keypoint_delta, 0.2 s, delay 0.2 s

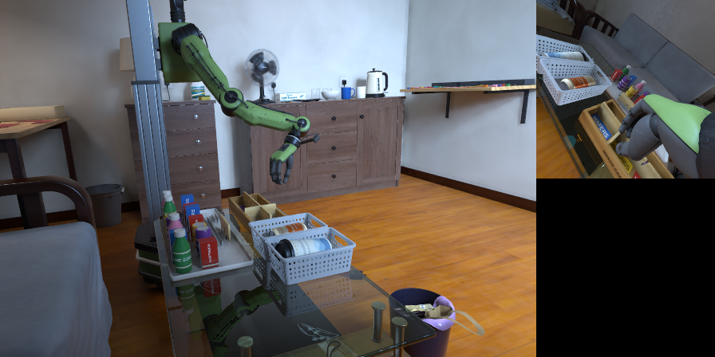R 38 330 1302, -9 100 -3, -73 -8 -68, 16, tips 15 31 125, 23 62 125, 6 62 125, -10 40 66. Base. Camera 903, -1 24 97, 100 4 0

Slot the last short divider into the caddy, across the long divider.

R499500499504501503497500496t500499500i500500500m500499499r500500499 B500500381
